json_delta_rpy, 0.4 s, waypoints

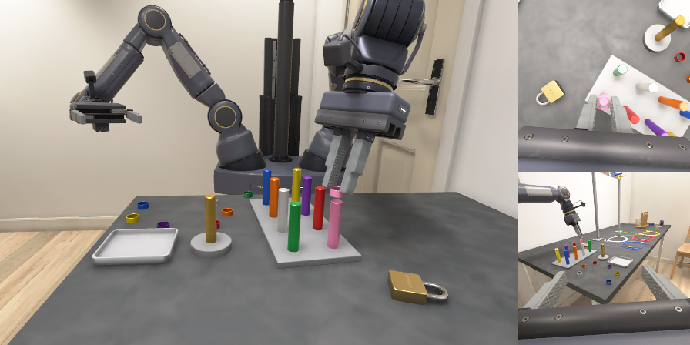R 370 -433 157, 77 64 -7, 64 -76 4, 110. L 687 16 107, 18 -25 -95, -81 -59 0, 19. Camera 1083 -102 226, -97 2 -26, 1 100 2

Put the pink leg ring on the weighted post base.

{"right": {"rotation": {"roll": -0.1, "pitch": -0.1, "yaw": 0.0}}, "left": {"position": {"x": -0.7, "y": 0.8, "z": -11.6}, "grip": 0.12}}
